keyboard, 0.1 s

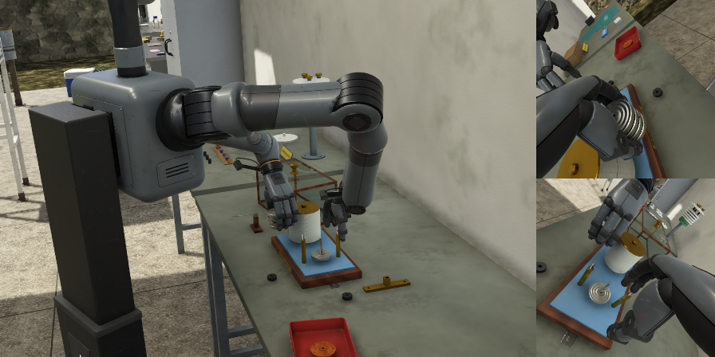R 141 692 1520, -2 100 7, -26 -7 96, 64, tips 17 6 123, 27 87 125, 6 87 125, -13 40 66. L -12 716 1643, 1 100 -3, -39 3 92, 49, tips 17 -13 124, 26 -79 125, 6 -79 125, -15 -72 121. Base. Camera 837, -2 34 94, 100 6 0

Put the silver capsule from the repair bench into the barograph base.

R> d16 s20 i1 e1 x1 L> d17 r8 s12 e1 x15
